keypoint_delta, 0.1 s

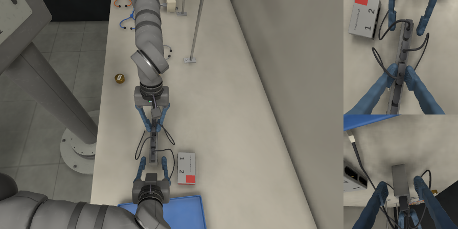R -35 648 148, -2 68 73, -100 0 -2, 54. L -37 596 260, 1 95 -30, -100 0 -2, 13. Camera 1499, 4 89 46, 100 -4 0

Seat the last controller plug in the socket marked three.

R499506507502500499502500499 L500504500512501501487501500
